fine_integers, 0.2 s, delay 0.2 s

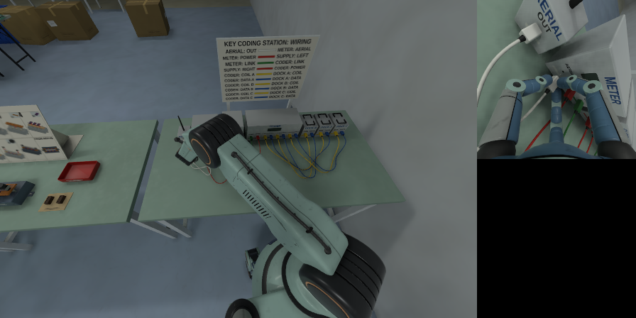R 661 312 53, 77 -9 -63, 20 -90 38, 11, tips 0 -16 146, 8 5 142, -14 8 145. Base. Head -11 56. Camera 39 196 767, 54 -11 -83, -19 -98 0
66148,31199,5262,25649,5110,11879,1143,0,-1588,14551,790,483,14240,-1400,775,14533,0,0,0,-1962,9828

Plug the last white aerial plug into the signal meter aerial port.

66338,31181,5354,25483,5150,12261,0,0,-1035,14308,844,495,14321,-978,111,14253,6,0,1,-1959,9828
